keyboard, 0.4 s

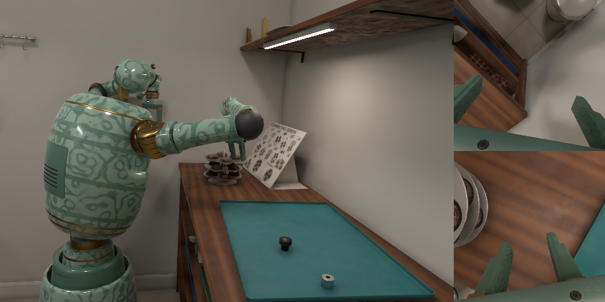R 64 284 1333, 21 95 22, 72 0 -69, 42. L -363 209 1661, 0 100 0, -73 0 69, 110. Base. Camera 450, 1 19 98, 100 -6 0

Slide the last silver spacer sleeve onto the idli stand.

R> d29 f10 s91 i1 e3 l2
